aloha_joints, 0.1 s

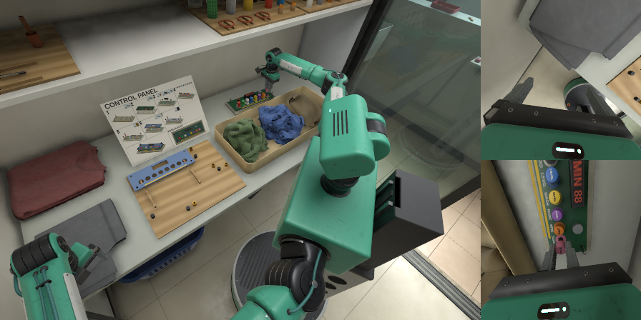R joints 90 85 -92 66 -89 88 -80, 471 -784 920, -1 0 -100, 88 -48 -1, 19. L joints 116 64 -112 95 101 -90 29, 584 442 1022, 1 0 -100, 0 -100 0, 110. Torso joints 585. Base. Camera 180 417 1752, 20 -59 -78, -91 -40 6
[2.027, 1.122, -1.956, 1.657, 1.761, -1.574, 0.498, 1.00, 1.570, 1.482, -1.612, 1.158, -1.552, 1.538, -1.391, 0.17, 0.585, 0.000, 0.000, 0.000]

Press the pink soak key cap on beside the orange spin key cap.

[2.027, 1.123, -1.956, 1.657, 1.760, -1.574, 0.498, 1.00, 1.561, 1.485, -1.615, 1.162, -1.551, 1.524, -1.405, 0.00, 0.585, 0.000, 0.000, 0.000]
